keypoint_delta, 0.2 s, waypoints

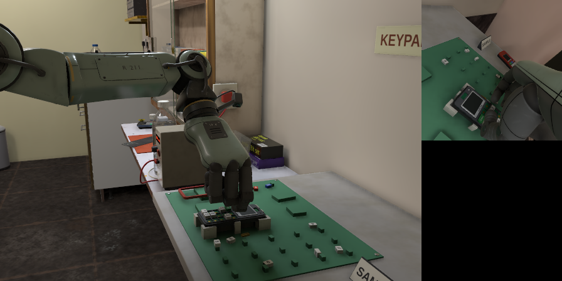R 31 302 667, 2 100 -1, 41 -2 -91, 7, tips 22 38 129, 24 75 131, 8 53 90, -13 48 80. Base. Camera 342, 0 26 97, 100 1 0

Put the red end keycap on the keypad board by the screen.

R508500520492500499511499501t500500500i500500500m500500500r500500499 B500500500
